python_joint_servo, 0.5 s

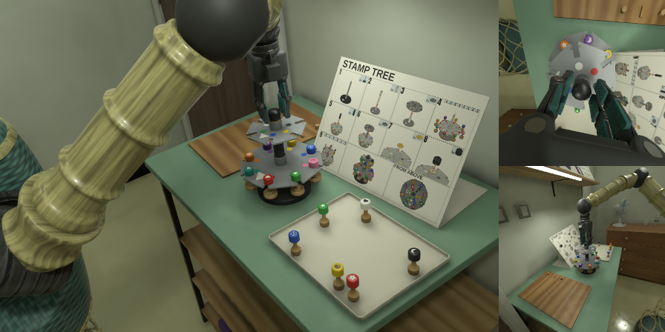R joints 143 33 41 106 -50 -70 -18, 698 -175 235, 0 0 -100, 90 -44 0, 39. Torso joints 498. Base. Camera -14 -983 779, 51 67 -54, 73 -67 -15
arm.servo_j([2.498, 0.581, 0.721, 1.848, -0.880, -1.228, -0.307])
arm.gripper.move(0.039)
torso.move(0.498)
base.move(0.000, 0.000, 0.000)

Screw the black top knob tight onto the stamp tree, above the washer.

arm.servo_j([2.489, 0.590, 0.735, 1.849, -0.891, -1.237, -0.400])
arm.gripper.move(0.000)
